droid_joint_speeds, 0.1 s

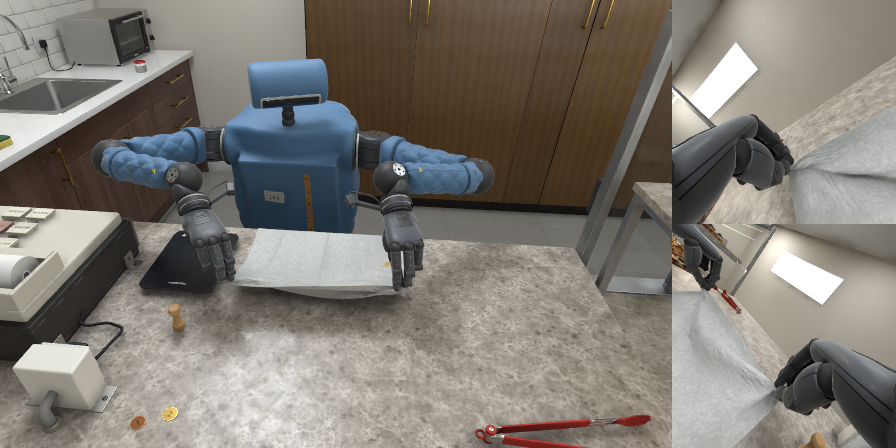R joints 120 31 -91 96 64 -46 46, 685 -23 996, 34 23 -91, 76 51 41, 0, tips 17 45 122, 24 56 124, 6 53 123, -14 43 57. L joints 111 58 -78 112 43 -80 66, 670 319 994, 40 10 -91, -89 -22 -41, 0, tips 16 -49 120, 24 -55 124, 6 -50 122, -14 -43 57. Torso joints 181. Camera 1308 267 1552, -82 -9 -56, -11 99 0

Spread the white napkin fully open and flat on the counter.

[-0.13, -0.29, -0.06, -0.59, 0.30, -0.03, -0.32, 1.00, 0.000, 0.000, 0.000, 0.000, 0.000, 0.000, 0.000, 0.000, 0.000, 0.000, 0.000, 0.000, -0.15, -0.25, -0.06, -0.51, 0.01, 0.20, -0.14, 1.00, 0.000, 0.000, 0.000, 0.000, 0.000, 0.000, 0.000, 0.000, 0.000, 0.000, 0.000, 0.000, 0.000]
